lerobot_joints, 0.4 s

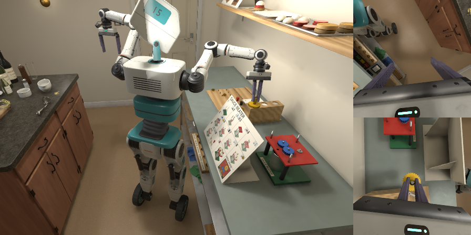R joints 109 -1 86 102 53 82 63, 216 -575 228, -32 -9 -94, -28 96 1, 17. L joints 138 -9 93 86 43 97 101, 329 501 384, 0 0 -100, 0 100 0, 128. Torso joints 397. Base. Camera -961 -508 835, 77 29 -56, 35 -94 -1
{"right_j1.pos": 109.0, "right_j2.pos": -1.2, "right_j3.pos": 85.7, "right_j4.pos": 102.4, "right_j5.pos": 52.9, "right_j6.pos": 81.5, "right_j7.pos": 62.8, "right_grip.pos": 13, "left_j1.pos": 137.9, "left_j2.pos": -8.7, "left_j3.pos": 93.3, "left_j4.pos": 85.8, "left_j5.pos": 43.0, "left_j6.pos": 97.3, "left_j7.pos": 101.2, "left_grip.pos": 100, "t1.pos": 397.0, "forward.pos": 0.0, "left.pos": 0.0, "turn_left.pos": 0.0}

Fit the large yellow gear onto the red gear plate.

{"right_j1.pos": 115.7, "right_j2.pos": 10.3, "right_j3.pos": 83.8, "right_j4.pos": 103.8, "right_j5.pos": 52.2, "right_j6.pos": 70.1, "right_j7.pos": 40.8, "right_grip.pos": 0, "left_j1.pos": 137.9, "left_j2.pos": -8.7, "left_j3.pos": 93.3, "left_j4.pos": 85.6, "left_j5.pos": 42.9, "left_j6.pos": 97.4, "left_j7.pos": 101.2, "left_grip.pos": 100, "t1.pos": 395.9, "forward.pos": 0.0, "left.pos": 0.0, "turn_left.pos": 0.0}
